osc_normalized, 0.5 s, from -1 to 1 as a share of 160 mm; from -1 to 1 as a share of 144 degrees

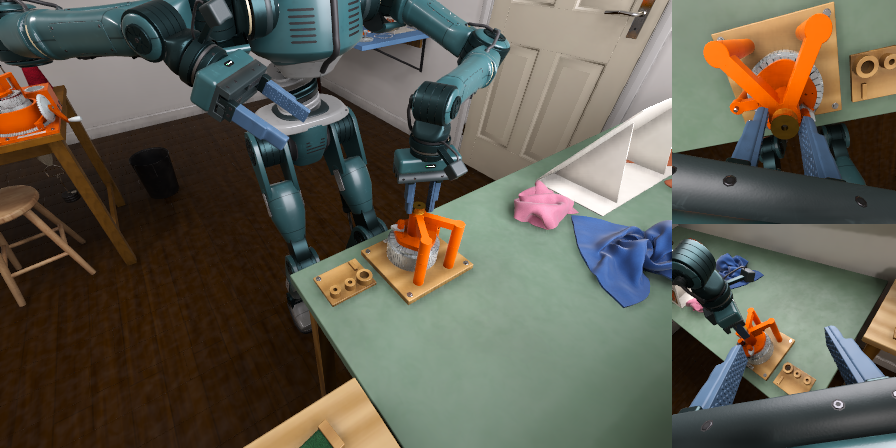R 428 -244 368, 61 57 -55, 68 -73 0, 80. L 477 -8 151, 0 1 -100, -45 -89 -1, 33. Base. Camera 852 -420 570, -66 38 -65, 52 85 -3

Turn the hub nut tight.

[0.000, 0.000, 0.000, 0.000, 0.000, 0.000, -0.45, 0.001, -0.003, 0.001, -0.004, -0.002, 0.426, 0.40, 0.000, 0.000, 0.000]
